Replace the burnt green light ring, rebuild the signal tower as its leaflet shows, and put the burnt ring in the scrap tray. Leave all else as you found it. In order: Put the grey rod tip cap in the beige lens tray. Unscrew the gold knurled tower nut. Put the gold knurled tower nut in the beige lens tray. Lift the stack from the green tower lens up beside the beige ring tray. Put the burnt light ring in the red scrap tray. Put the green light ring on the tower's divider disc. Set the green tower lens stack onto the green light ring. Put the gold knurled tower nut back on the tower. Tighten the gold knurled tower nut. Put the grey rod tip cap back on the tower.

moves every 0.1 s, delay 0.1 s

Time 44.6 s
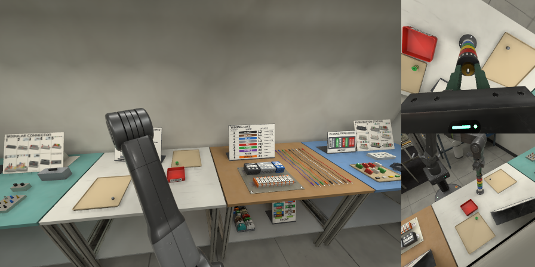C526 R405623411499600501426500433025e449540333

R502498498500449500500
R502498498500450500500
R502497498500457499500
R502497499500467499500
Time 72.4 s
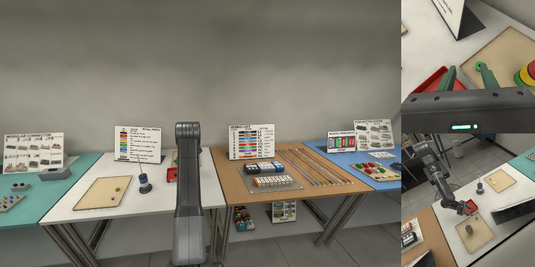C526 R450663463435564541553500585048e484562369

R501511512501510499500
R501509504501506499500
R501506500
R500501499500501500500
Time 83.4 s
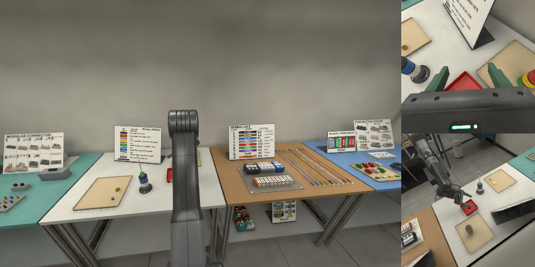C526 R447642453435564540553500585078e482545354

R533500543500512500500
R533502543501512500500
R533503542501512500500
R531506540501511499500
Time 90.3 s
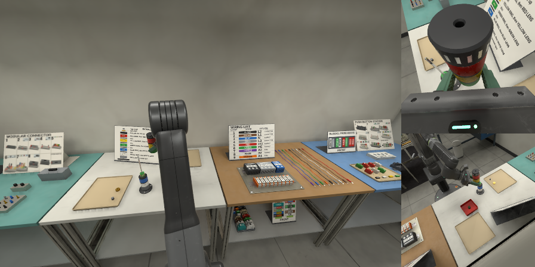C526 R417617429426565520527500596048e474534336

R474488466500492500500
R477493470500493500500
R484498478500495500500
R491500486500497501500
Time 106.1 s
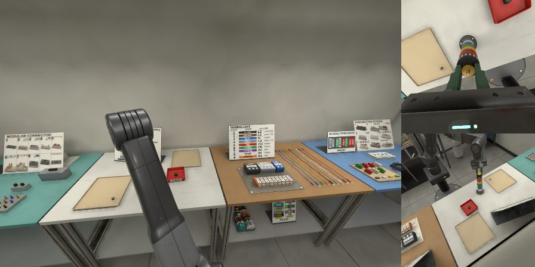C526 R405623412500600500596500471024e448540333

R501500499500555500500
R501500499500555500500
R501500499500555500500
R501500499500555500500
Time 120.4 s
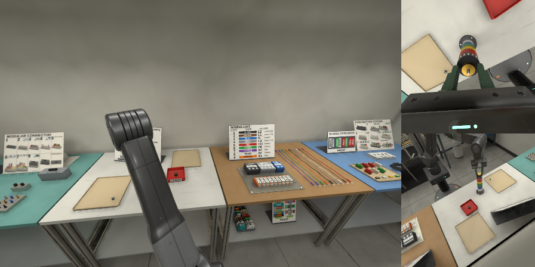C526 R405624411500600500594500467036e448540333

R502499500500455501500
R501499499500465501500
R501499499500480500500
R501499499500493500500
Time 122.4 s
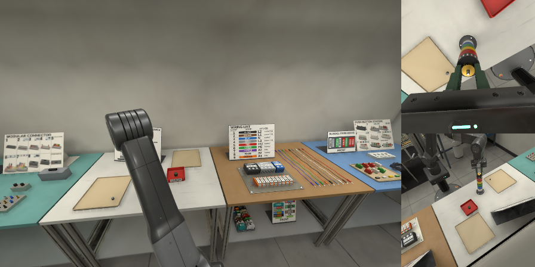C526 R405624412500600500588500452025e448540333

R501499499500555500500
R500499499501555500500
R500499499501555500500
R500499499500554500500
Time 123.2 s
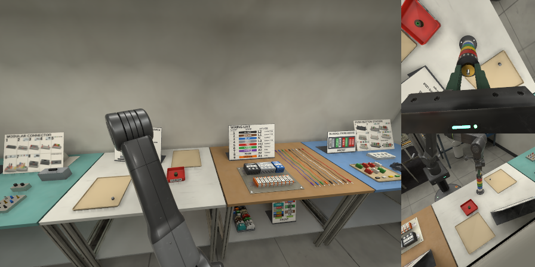C526 R405624411500600500444500417025e448540333

R500499500501555500500
R501499500501555500500
R501499500501555500500
R501499500501555500500
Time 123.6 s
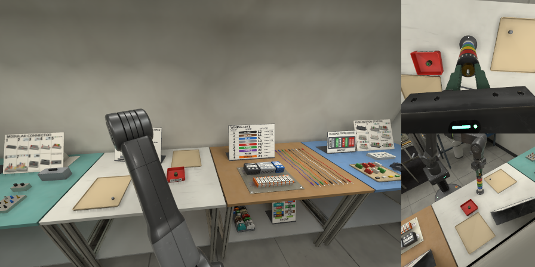C526 R405624411500600500401500487025e448540333

R501499500501554500500
R501499500501554500500
R501499500501555500500
R501499500501555500500
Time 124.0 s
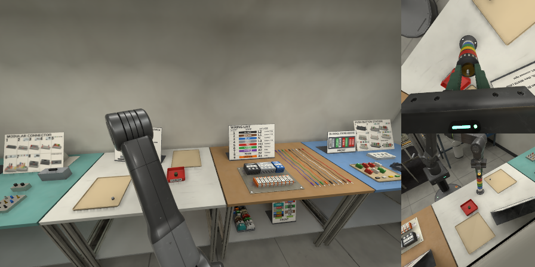C526 R405624411500600500417500556025e448540333

R501499500500555500500
R501499500500555500500
R502499500501555500500
R502499499501553500500
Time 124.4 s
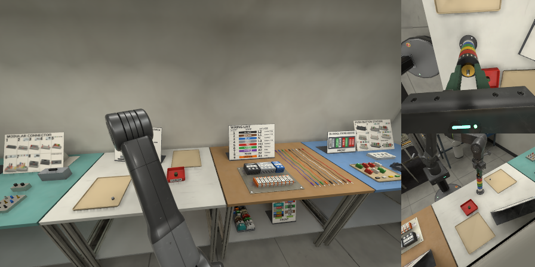C526 R405624412500600500496500600025e448540333

R502499499501546500500
R502499499500536500500
R502499499500520500500
hold
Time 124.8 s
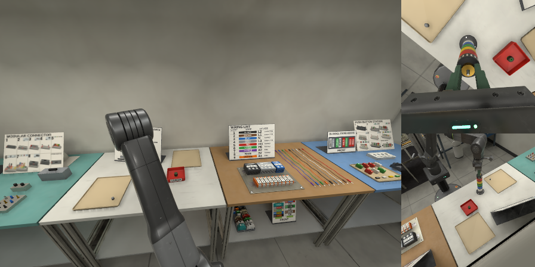C526 R405624411500600500561500579025e448540333

hold
R501499499500500500514
R501499499500500500511
hold
hold
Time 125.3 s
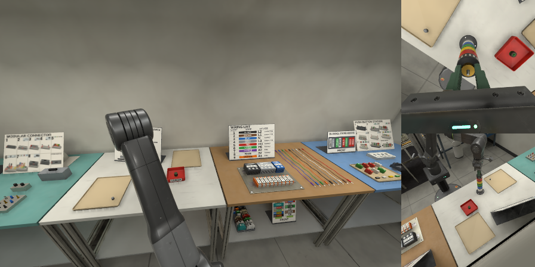C526 R405624412500600500565500576025e448540333

hold
hold
R501499499500497500500
R501499499500486500500
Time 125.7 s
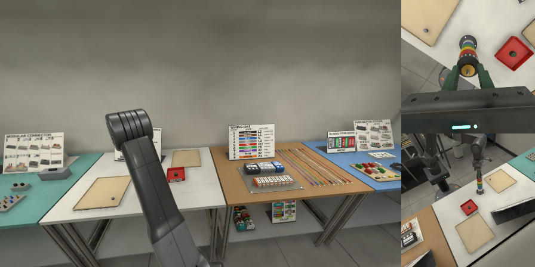C526 R405624412500600500565500576036e448540333

R501499499500472500500
R502499499500459500500
R502499499500450500500
R501499499500446500500
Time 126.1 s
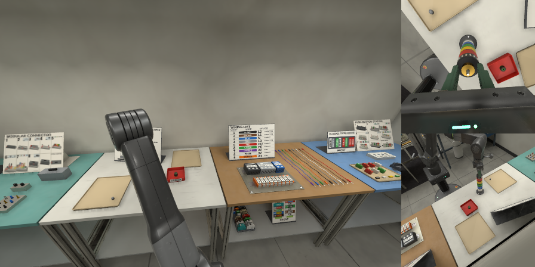C526 R405624411500600500521500598036e448540333

R501499499500445500500
R501499499500445501500
R501499499500445501500
R501499499500445500500
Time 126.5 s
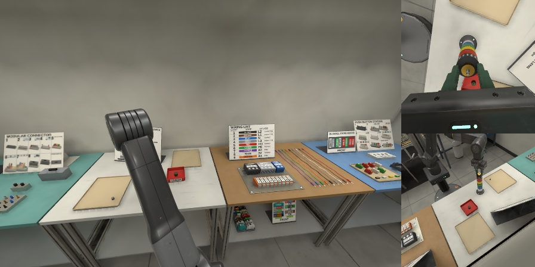C526 R405624411500600500442500581036e448540333

R501499499500445500500
R501499499500446500500
R502499499500446500500
R501499499500445500500
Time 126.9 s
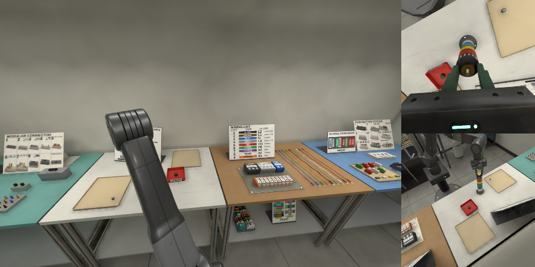C526 R405624411500600500401500512036e448540333

R501499500500445500500
R501499499500445500500
R501499499500445500500
R501499499500445500500
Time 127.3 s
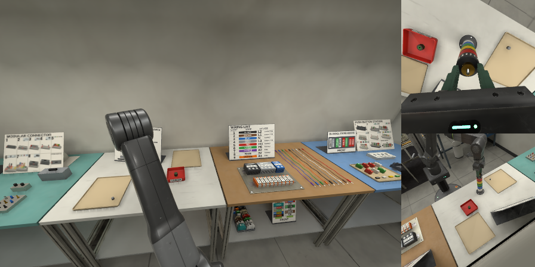C526 R405624411500600500418500442036e448540333

R501499499500446500500
R502499499500446500500
R502499499500445500500
R501499499500445500500
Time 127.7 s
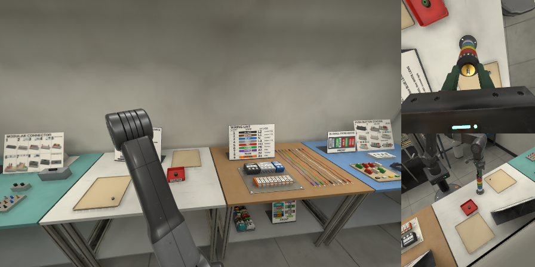C526 R405624411500600500488500401036e448540333

R501499499500445500500
R501499499500445500500
R501499499500446500500
R501499499500446501500
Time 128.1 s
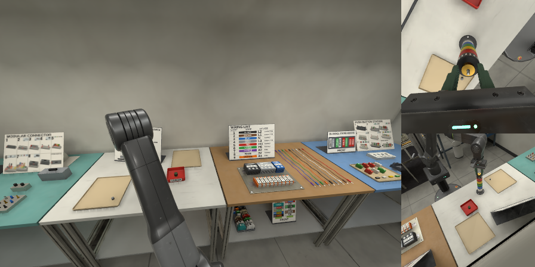C526 R405624411500600500573500432036e448540333

R501499499500445501500
R502499500500445500500
R501499499500447500500
R501499499500454500500
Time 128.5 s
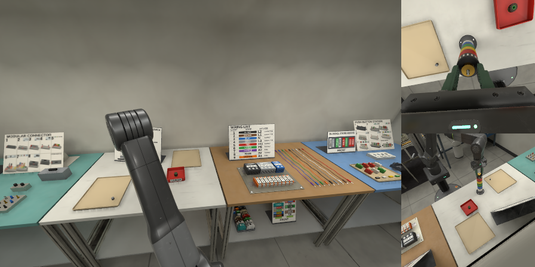C526 R405624412500600500600500508036e448540333

R501499499501464500500
R501499499500480500500
hold
hold
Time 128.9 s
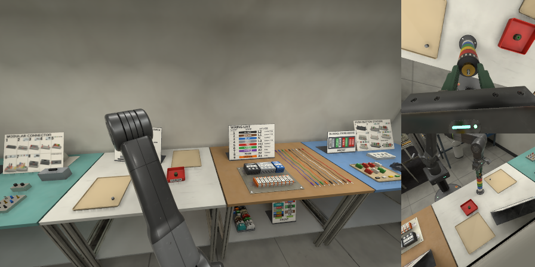C526 R405624411500600500587500549036e448540333

R501499499500500501464
hold
hold
hold
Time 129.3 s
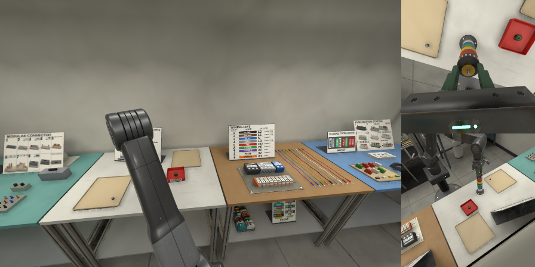C526 R405624411500600500587500549035e448540333

hold
R501499499
R501499499501503500500
R501499499501515500500
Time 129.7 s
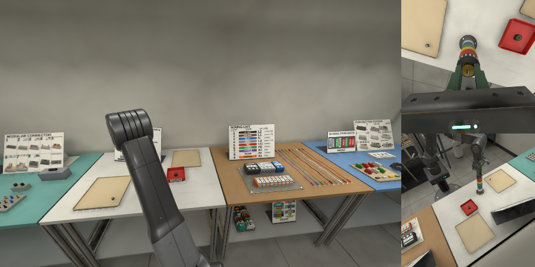C526 R405624411500600500587500549023e448540333

R501499499500528500500
R501499499500541500500
R501499499500550500500
R501499499500554500500
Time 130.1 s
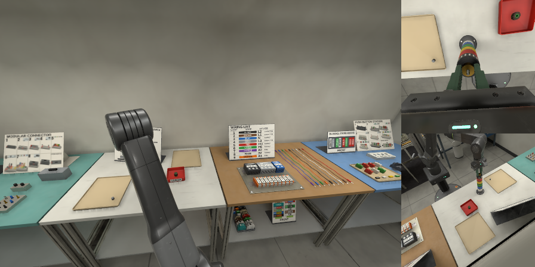C526 R405624411500600500600500502023e448540333

R501499499500555500500
R501499499500555500500
R501499499500555500500
R501499499500555500500
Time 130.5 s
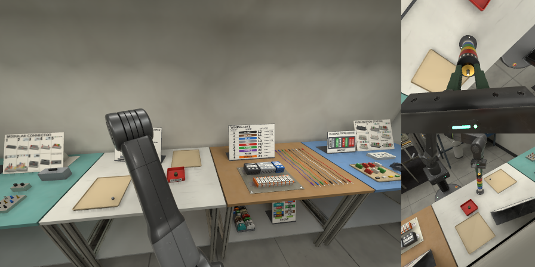C526 R405624411500600500576500435023e448540333

R501499499500555500500
R501499499500555500500
R501499499500554500500
R500499499500554500500
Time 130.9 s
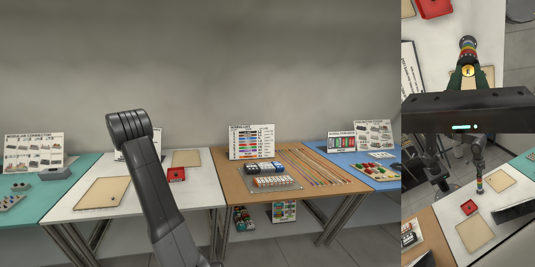C526 R405624411500600500492500400023e448540333

R500499500500555500500
R501499500500555500500
R501499500501555500500
R501499500501555500500
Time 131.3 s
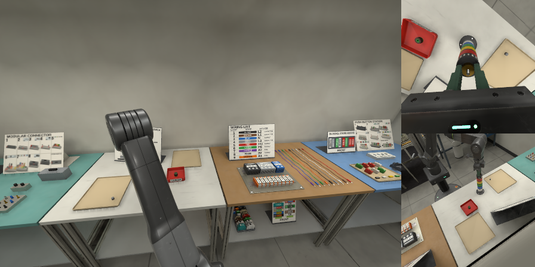C526 R405624412500600500421500439023e448540334

R501499500501555500500
R501499500501555500500
R501499500500555500500
R501499500500554500500
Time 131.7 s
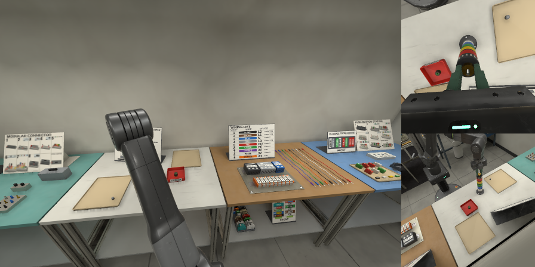C526 R405624411500600500400500507023e448540333

R501499500501554500500
R501499500501555500500
R501499500500555500500
R501499500500555500500
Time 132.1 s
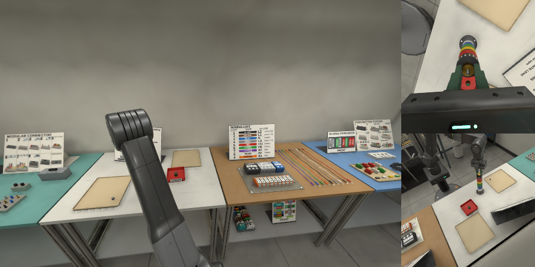C526 R405624411500600500447500585023e448540333

R501499500500555500500
R501499500500555500500
R501499499500553500500
R501499499500546500500
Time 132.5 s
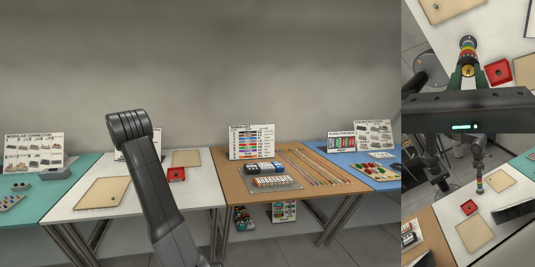C526 R405624412500600500527500596023e448540333

R501499499500536500500
R501499499500520500500
hold
hold
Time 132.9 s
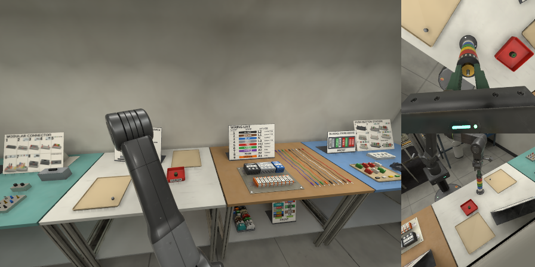C526 R405624411500600500565500576023e448540333

R501499499500500500515
R501499499500500500513
hold
hold
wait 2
